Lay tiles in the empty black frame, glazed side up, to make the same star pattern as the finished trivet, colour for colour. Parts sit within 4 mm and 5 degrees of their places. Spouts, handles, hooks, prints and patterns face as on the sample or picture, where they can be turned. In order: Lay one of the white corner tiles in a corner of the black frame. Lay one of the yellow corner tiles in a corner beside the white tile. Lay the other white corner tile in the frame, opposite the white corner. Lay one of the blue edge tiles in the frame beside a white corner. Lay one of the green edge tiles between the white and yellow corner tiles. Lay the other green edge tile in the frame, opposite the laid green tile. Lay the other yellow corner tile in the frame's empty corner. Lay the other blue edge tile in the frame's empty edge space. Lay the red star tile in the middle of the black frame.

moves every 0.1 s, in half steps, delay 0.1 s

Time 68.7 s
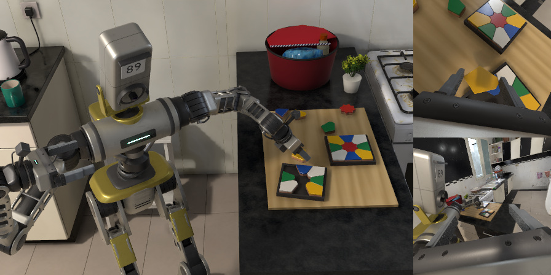C538 R408702503586509551551497414110e343764497 L556808617550582529550500413074e510777671

L465520467e542470481
L482518482500496500500e524478490
L491512493498498501500e509488496
hold
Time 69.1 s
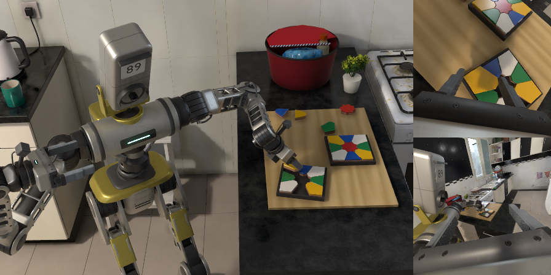C538 R408702503586509551551498414110e343764496 L552811614549582530552500415074e516772668

hold
hold
L502504499
L502510499500502500500
L500514500
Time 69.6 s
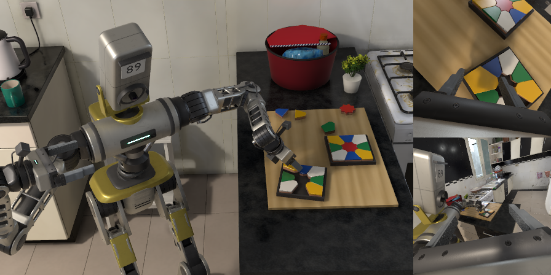C538 R408702503586509551551498414110e343764496 L552812613549582530552500414074e516772668

L500516500
L500516500
L500514500
L498512501
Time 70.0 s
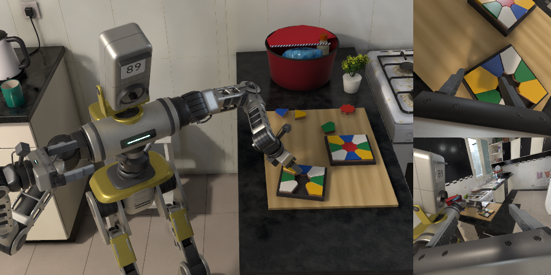C538 R408702503586509551551498414110e343764496 L552815613549582530552500414074e515772669

L500510500
L500508500
L500506500
L500504500
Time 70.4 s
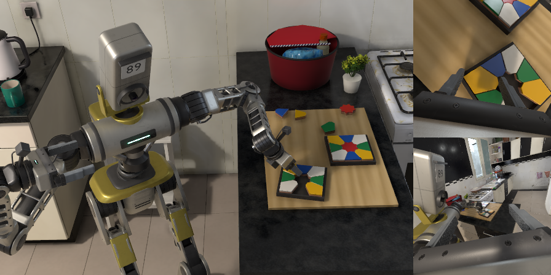C538 R408702503586509551551498414110e343764496 L552817614549582530552500414074e515772669

hold
hold
L500502500500500500510
L500502500500500500509
hold
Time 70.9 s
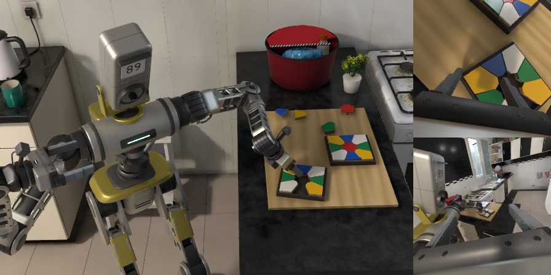C538 R408702503586509551551498414110e343764496 L552817613549582530552500414083e516772669

hold
L500498500
L500486500
L502474504
L510462524500496500500
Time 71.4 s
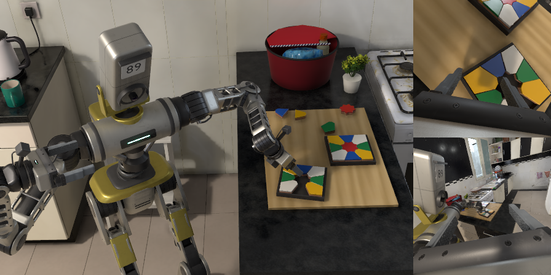C538 R408702503586509551551498414110e343764496 L553813614549582530552500414083e515772669

L516458550500492500474
L523464575500488500500
L526474593500486500500
L523484603500486500500e426506541
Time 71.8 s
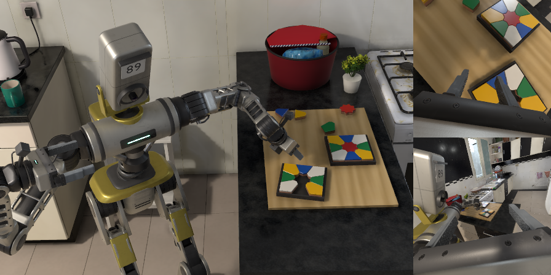C538 R408702503586509551551498414110e343764496 L557806631546582534559500419057e504775675

L519488603502486499500
L512492603502486499500
L511494604501486497500e429516521
L505496606501486497500e431524511
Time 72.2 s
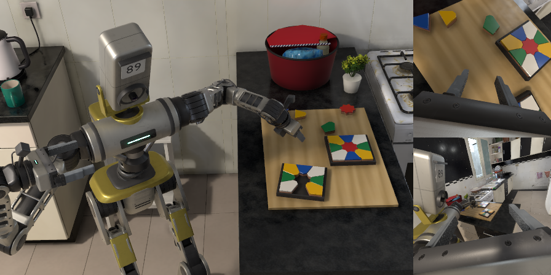C538 R408702503586509551551498414110e343764496 L560805651543582538566500425057e489777682

L501498606500486500500e438518508
L495498604500486500500e444520501
L491500603502486499500e449524497
L486504603502486499500e452514498
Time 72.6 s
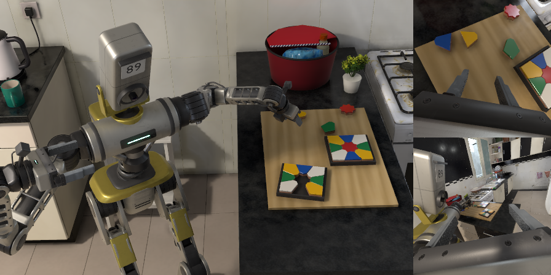C538 R408702503586509551551497414110e343764496 L559804673539582542573500432057e476782682

L485506604500486500500e457506501
L480510604500484500500e464520491
L475514597500484500500e469522489
L475518582502486499500
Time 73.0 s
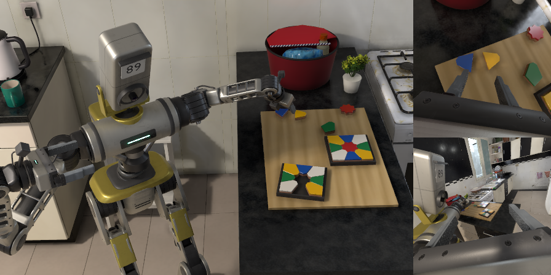C538 R408702503586509551551498414110e343764496 L554807695534582546581500441057e468785681

L479520565502488499500
L487522542500492500500
L494520522500496500500
L497514508
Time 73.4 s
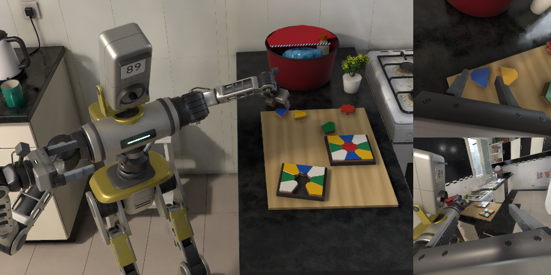C538 R408702503586509551551498414110e343764496 L551811705531582548584500446057e465786680

hold
hold
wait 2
L503508503
L505518507
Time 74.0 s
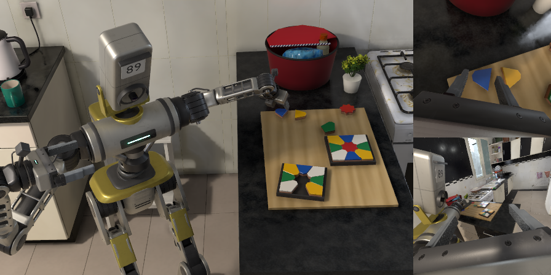C538 R408702503586509551551498414110e343764496 L551812706531582548584500446057e464786680

L506524508
L505526507
L503522503
L501514502
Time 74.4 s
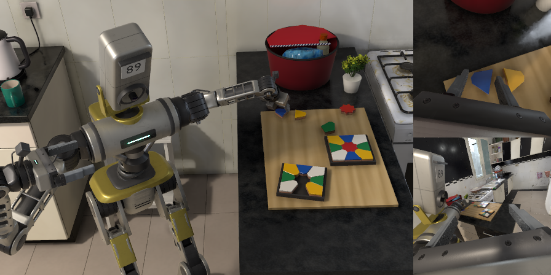C538 R408702503586509551551498414110e343764496 L552817707531582548584500446057e465787679

hold
hold
L500502500500500500476
hold
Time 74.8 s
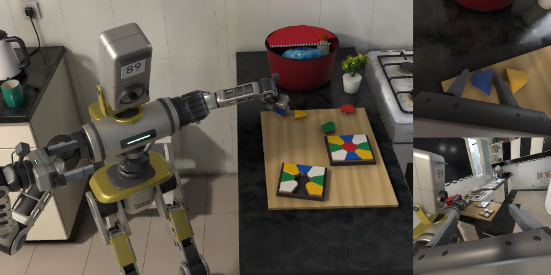C538 R408702503586509551551498414110e343764496 L552818707531582548584500446045e464788679

hold
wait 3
L500488500
L502472495
L513456475500510500500
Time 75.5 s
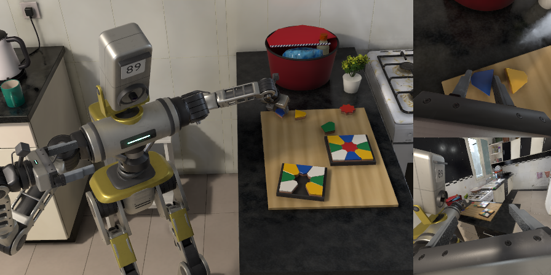C538 R408702503586509551551498414110e343764496 L552816707531582548584500446044e465787680

L524450449500520500500
L533458423500530500500
L537470407500534500500
L535482397500536500500
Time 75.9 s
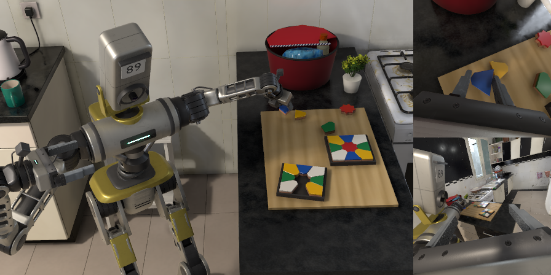C538 R408702503586509551551498414110e343764496 L559807692540582541572500431044e469784681

L534486393500534500500
L529490393500532500500
L524492390500532500500
L519494390500532500500
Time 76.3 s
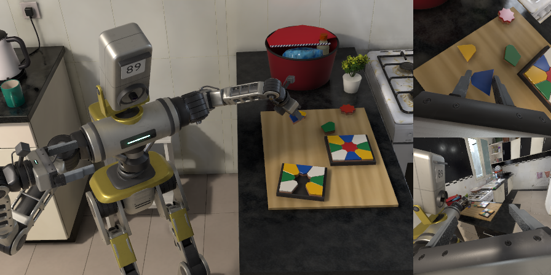C538 R408702503586509551551498414110e343764496 L565805669549582531553501415044e477784681

L517496389498530501500
L512498389498530501500
L508498388500530500500
L502498391500528500500
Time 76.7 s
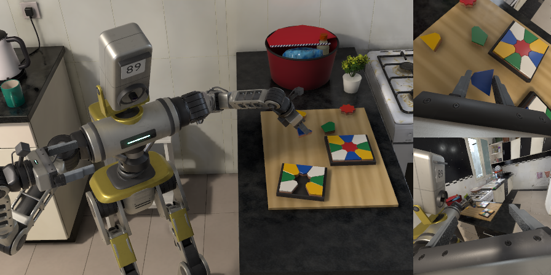C538 R408702503586509551551498414110e343764496 L568804648553582520535501406044e487784678

L500500390498528501500
L495502389498528501500
L489502390500530500500e555486481
L484504390500530500500e557482481
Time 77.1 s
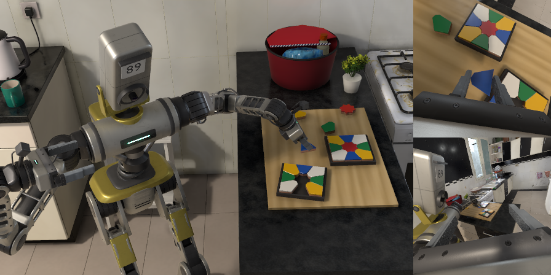C538 R408702503586509551551498414110e343764496 L568804624556582509515501401044e499783675

L480506389498530501500
L475510393498530501500
L472512397498530501500
L471514410500528500500
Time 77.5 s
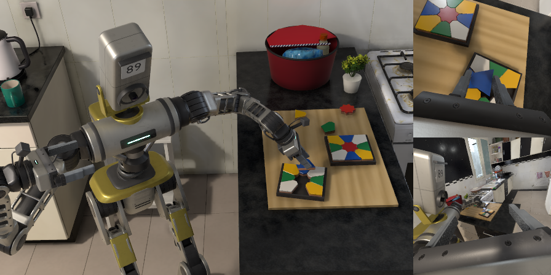C538 R408702503586509551551498414110e343764496 L563806601557582496493500400044e511779668

L475518428500524500500
L483520453498516501500
L489518474498510501500e511490495
L494512490
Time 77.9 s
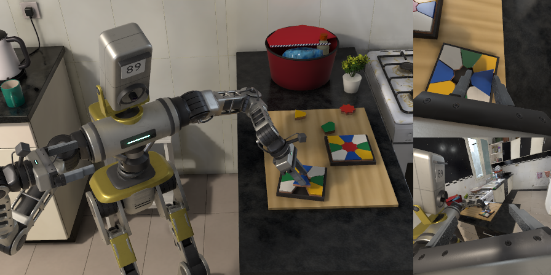C538 R408702503586509551551498414110e343764496 L559810587556582488478500402044e517775665

hold
L500500500
hold
hold
L500504500
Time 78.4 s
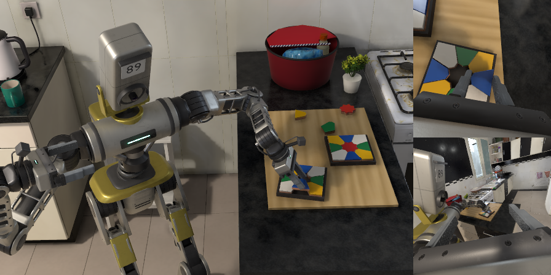C538 R408702503586509551551498414110e343764496 L558811587556582487477500403044e518775665

L502510499500498500500
L502514499
L500514500
L498514501
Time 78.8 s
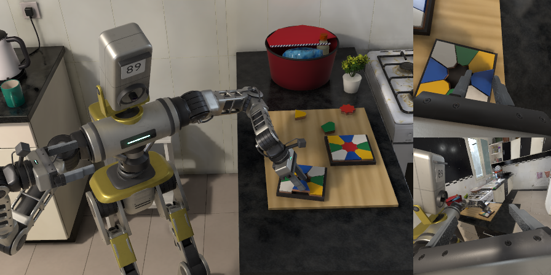C538 R408702503586509551551498414110e343764496 L558814587556582487478500403044e518775665

L500514500
L500512500
L500510500
L500508500
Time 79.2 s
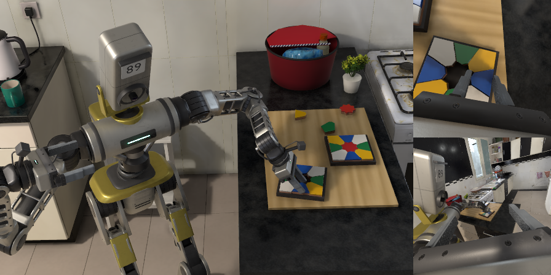C538 R408702503586509551551498414110e343764496 L558816587556582487478500403044e517776665

L500506500
hold
hold
L500502500500500500510
